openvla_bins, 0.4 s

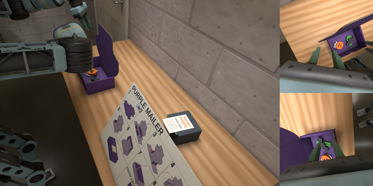R -275 -105 920, 22 73 65, -86 46 -23, 39. L -300 -378 1027, 27 74 62, -13 66 -74, 40. Base. Camera 677, 6 -74 -67

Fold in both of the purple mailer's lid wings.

142 118 117 128 121 133 91 131 127 129 130 142 147 93 128 128 128
